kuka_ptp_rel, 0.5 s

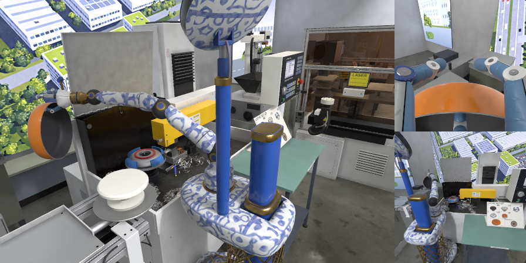R joints -10 52 46 41 -9 7 94, 784 427 688, 75 66 0, 58 -65 -50, 48, tips 0 -32 146, 28 16 146, -28 16 146. Torso joints 559. Base. Camera -487 814 947, 59 -71 -38, -78 -63 -4

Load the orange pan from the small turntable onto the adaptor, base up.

PTP_REL {A1 -0.16, A2 0.16, A3 -0.06, A4 -0.31, A5 -0.03, A6 0.13, A7 -0.02}
GRIP(33.3)
SET_base({forward 10.2, left -1.0, turn_left -0.01})
